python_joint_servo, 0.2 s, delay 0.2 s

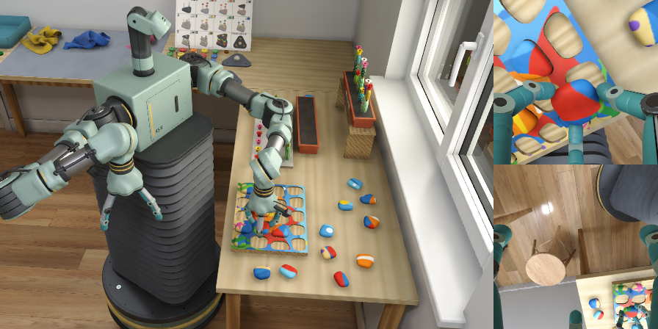R joints 107 80 -76 137 -118 139 108, 279 -360 262, 0 0 -100, 17 99 0, 142, tips 0 -82 147, 71 41 147, -71 41 147. L joints 83 3 -88 76 -133 110 -27, 516 -54 78, -1 1 -100, 43 -90 -1, 52, tips 0 34 146, 29 -17 146, -30 -17 146. Torso joints 321. Base. Camera 1037 -974 1181, -42 66 -63, 83 55 2
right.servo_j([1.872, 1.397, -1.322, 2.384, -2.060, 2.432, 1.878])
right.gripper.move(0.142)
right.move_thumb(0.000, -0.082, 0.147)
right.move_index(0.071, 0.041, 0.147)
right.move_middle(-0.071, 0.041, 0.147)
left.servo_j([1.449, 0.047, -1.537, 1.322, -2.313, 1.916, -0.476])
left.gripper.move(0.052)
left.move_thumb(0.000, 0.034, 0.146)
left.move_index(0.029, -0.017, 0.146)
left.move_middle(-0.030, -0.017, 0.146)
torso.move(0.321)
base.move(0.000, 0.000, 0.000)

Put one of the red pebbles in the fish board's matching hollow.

right.servo_j([1.872, 1.397, -1.321, 2.384, -2.058, 2.431, 1.879])
left.servo_j([1.415, 0.010, -1.548, 1.265, -2.326, 1.871, -0.485])
left.gripper.move(0.037)
left.move_thumb(0.000, 0.025, 0.143)
left.move_index(0.017, -0.010, 0.142)
left.move_middle(-0.018, -0.010, 0.142)
